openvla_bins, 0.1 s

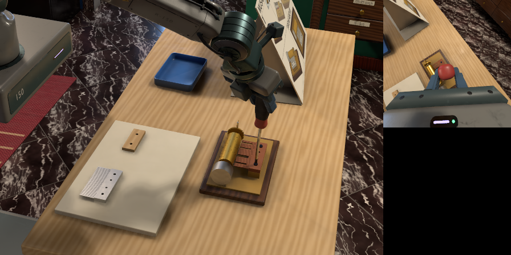R 145 -52 1261, 32 48 82, 73 43 -54, 33. Base. Camera 898, 4 -81 -58

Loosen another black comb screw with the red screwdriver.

128 124 125 128 130 129 0 128 128 128
